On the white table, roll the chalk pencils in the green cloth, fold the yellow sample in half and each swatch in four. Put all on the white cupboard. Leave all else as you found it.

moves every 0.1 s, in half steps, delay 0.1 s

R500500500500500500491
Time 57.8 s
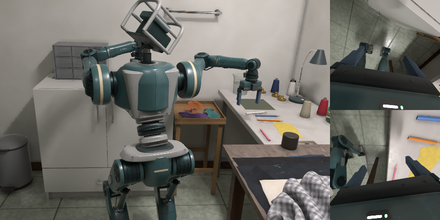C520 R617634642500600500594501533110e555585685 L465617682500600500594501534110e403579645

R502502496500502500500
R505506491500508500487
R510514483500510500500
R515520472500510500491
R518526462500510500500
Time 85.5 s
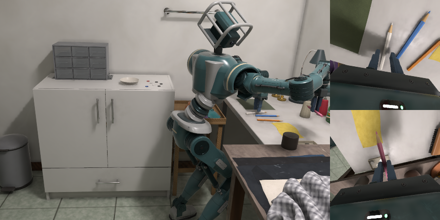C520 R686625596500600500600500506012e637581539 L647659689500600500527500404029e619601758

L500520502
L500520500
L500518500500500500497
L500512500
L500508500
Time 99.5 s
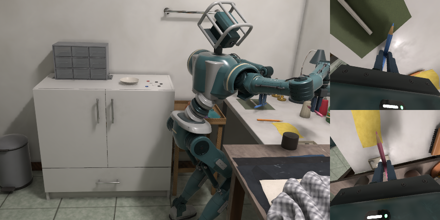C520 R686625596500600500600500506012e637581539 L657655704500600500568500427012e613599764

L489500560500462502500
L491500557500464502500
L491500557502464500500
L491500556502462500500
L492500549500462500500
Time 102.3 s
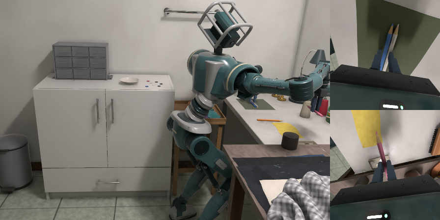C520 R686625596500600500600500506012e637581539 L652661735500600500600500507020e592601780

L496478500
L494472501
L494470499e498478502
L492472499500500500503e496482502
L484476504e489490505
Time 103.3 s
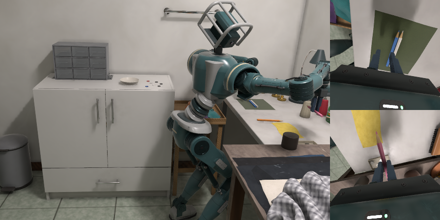C520 R686625596500600500600500506012e637581539 L642648738500600500600500507028e584595784

L426482539
L422482541500500500505
L422484541
L424484539
L428486539
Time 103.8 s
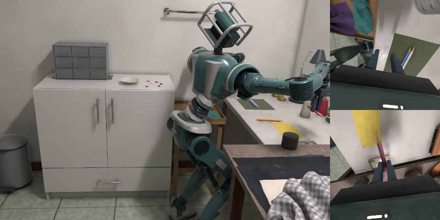C520 R686625596500600500600500506012e637581539 L622643749501600500600499507033e559594789

L432488536500500502505
L441490531
L453492526
L466494518
L477496513
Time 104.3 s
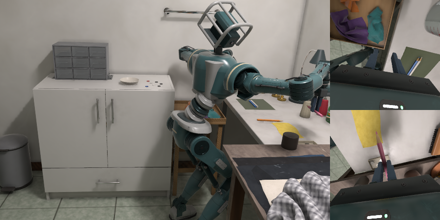C520 R686625596500600500600500506012e637581539 L605640758500600500600500507038e536593786

hold
L498500502500500500503
hold
hold
hold
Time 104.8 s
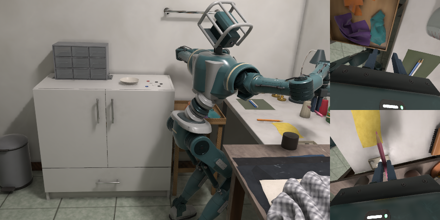C520 R686625596500600500600500506012e637581539 L602640760500600500600500507041e532593785

hold
R497500506512500501500
R494502515522500501500
R489504524527500503500
R485504530529498503500
R482504534528498501500
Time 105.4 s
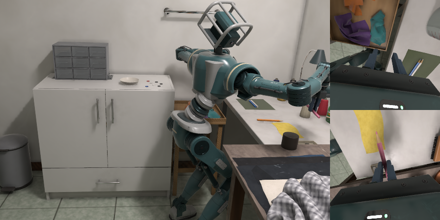C520 R684625600499599516600500506012e635585537 L602640760500600500600500507041e532593785

R480506535528500501500
R482506532527500503500
R483504530527498503500
R487502526529498503500
R490500517527500503500
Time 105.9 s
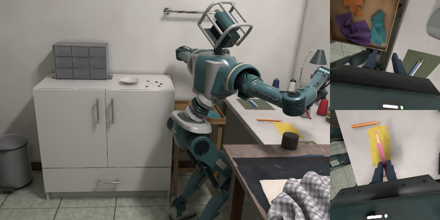C520 R679626609497591541600500507012e630595534 L602640760500600500600500507041e532593785

R497500508516500500500
hold
hold
R500500500
R498500502
R497502512496500500500
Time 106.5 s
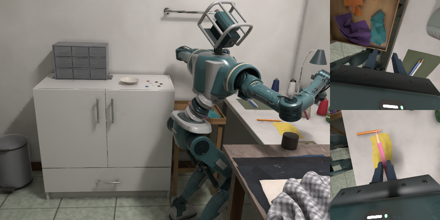C520 R678626610497586550600500507012e627600533 L602640760500600500600500507041e532593785

R495504527494500501500
R491506545494500501500
R487508562494500501500
R486508568494500499500
R488506566496500498500e538436528
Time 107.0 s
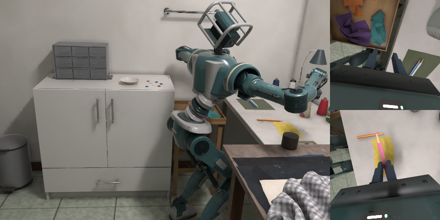C520 R676628620496589546600501507012e633590536 L602640760500600500600500507041e532593785

R490506552496500500500e534452528
R494504535496500500500
R498500516
R499500506
R500500500
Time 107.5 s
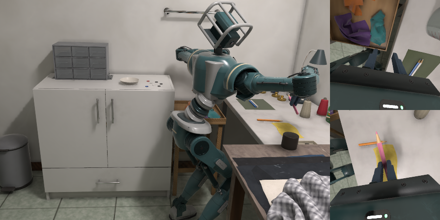C520 R674629632496591542600500507012e641577542 L602640760500600500600500507041e532593785

hold
hold
hold
R500496500 L500496500
R500484500e500482500 L500484500e500482500
R500468500e500464500 L500468500e500464500
